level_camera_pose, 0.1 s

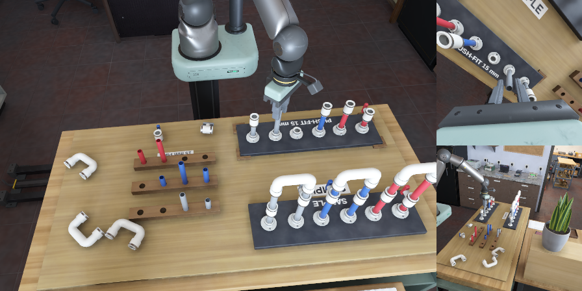R 149 667 617, 1 100 -1, -65 0 -76, 25. Base. Camera 803, -3 80 60, 100 4 0
R537667404501600499435500424025 B500500500

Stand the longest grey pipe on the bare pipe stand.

R537667404500600500435500424025
